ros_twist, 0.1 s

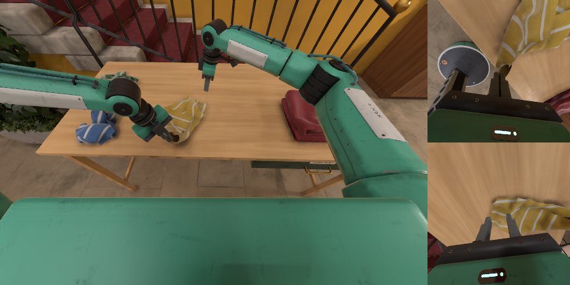R 699 34 970, 8 17 -98, -99 10 -6, 34. L 426 170 942, 8 -26 -96, 69 -68 24, 2. Base. Head 0 57. Camera 125 2 1383, 54 0 -84, 0 -100 0

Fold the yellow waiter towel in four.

right_twist: {linear: {x: 0.071, y: 0.182, z: -0.059}, angular: {x: -0.06, y: -0.04, z: 0.35}}
right_gripper: {position: 0.034}
left_twist: {linear: {x: 0.000, y: 0.000, z: 0.000}, angular: {x: 0.00, y: 0.00, z: 0.00}}
left_gripper: {position: 0.002}
cmd_vel: {linear: {x: 0.000, y: 0.000}, angular: {z: 0.00}}
head: {pan: 0.00, tilt: 0.00}
